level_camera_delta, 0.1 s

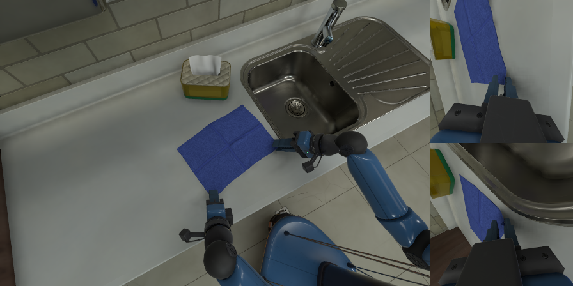R 231 675 268, -66 71 27, 65 71 -27, 16. L 1 674 88, -7 71 70, 6 70 -71, 16. Camera 698, 1 93 38, 100 -1 0

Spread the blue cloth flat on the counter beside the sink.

R506497499499500496500 L502497494
